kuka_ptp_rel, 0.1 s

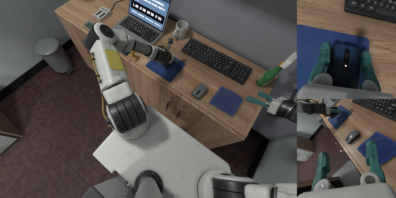R joints 56 39 42 114 -133 -51 -110, 460 -145 242, 23 83 -51, 86 -42 -30, 72. L joints 66 77 51 105 -149 18 -96, 547 298 59, 68 -9 -73, -8 -100 5, 56. Torso joints 714. Camera -11 37 792, 32 25 -91, 62 -78 0

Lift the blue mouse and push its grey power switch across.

L: PTP_REL {A1 0.45, A2 2.61, A3 0.23, A4 -1.26, A5 -0.72, A6 0.32, A7 -1.62}
L: GRIP(47.0)
